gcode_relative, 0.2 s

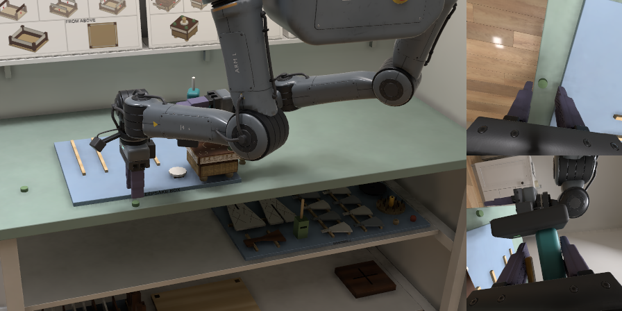R 309 233 963, -8 100 -4, -6 3 100, 51. L 249 365 826, 0 1 -100, 100 0 0, 38. Base. Camera -1166 676 1630, 83 -33 -44, -35 -94 4

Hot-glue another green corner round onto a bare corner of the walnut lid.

T1 G91 G1 X0.0 Y0.0 Z0.0 A0.0 B0.0 C0.0 S48.6
T2 G91 G1 X-1.2 Y0.6 Z-0.6 A-0.2 B-0.1 C-0.1 S38.2
